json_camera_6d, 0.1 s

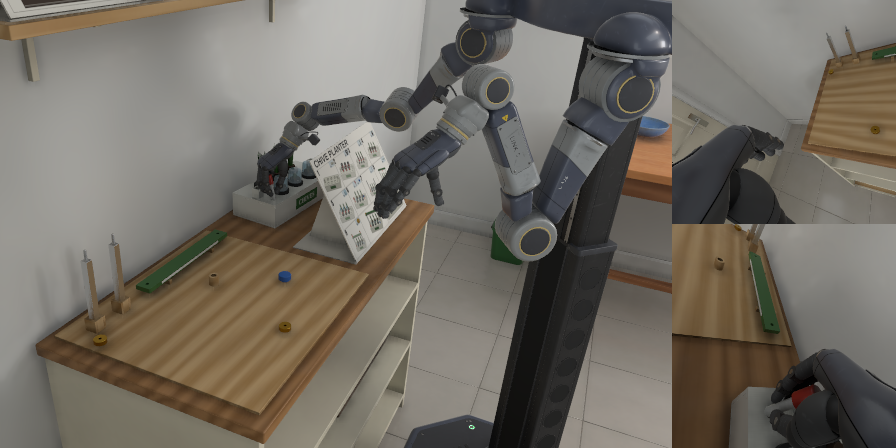R -183 -97 1813, -3 91 41, -86 18 -47, 5, tips 16 38 123, 23 58 125, 6 59 125, -10 43 58, -22 41 52. L 131 -37 1097, -5 89 45, 93 -12 34, 96, tips 15 12 123, 21 -106 124, 4 -106 125, -13 -107 122, -28 -104 102. Base. Camera 835, 5 -89 -45
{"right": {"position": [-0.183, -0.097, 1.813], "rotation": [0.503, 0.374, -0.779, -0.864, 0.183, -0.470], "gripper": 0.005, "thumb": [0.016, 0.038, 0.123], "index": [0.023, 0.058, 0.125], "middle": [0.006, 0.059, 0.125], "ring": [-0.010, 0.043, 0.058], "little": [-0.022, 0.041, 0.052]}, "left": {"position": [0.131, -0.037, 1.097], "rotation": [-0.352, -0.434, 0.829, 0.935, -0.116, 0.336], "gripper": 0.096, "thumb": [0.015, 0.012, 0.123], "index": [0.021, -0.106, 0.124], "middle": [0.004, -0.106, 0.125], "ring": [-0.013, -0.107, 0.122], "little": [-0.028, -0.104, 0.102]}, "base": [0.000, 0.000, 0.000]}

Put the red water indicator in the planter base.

{"right": {"position": [-0.183, -0.097, 1.813], "rotation": [0.503, 0.374, -0.779, -0.864, 0.183, -0.470], "gripper": 0.005, "thumb": [0.016, 0.037, 0.123], "index": [0.024, 0.059, 0.125], "middle": [0.006, 0.060, 0.125], "ring": [-0.010, 0.042, 0.057], "little": [-0.021, 0.040, 0.053]}, "left": {"position": [0.130, -0.037, 1.097], "rotation": [-0.352, -0.433, 0.829, 0.935, -0.116, 0.337], "gripper": 0.096, "thumb": [0.015, 0.012, 0.123], "index": [0.021, -0.106, 0.124], "middle": [0.004, -0.106, 0.125], "ring": [-0.013, -0.107, 0.122], "little": [-0.028, -0.104, 0.102]}, "base": [0.000, 0.000, 0.000]}
